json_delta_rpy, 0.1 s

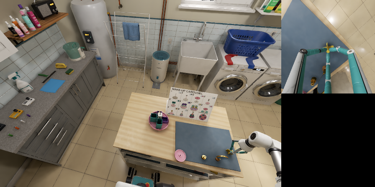R 426 -676 64, 0 0 -100, -97 -23 0, 8, tips 0 -11 199, 9 5 198, -8 5 199. Base. Camera 53 0 1110, 62 13 -78, 19 -98 -1

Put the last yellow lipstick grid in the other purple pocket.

{"arm": {"position": {"x": 5.1, "y": 15.7, "z": 9.0}, "rotation": {"roll": 0.0, "pitch": 0.0, "yaw": 1.0}, "grip": 0.00}}
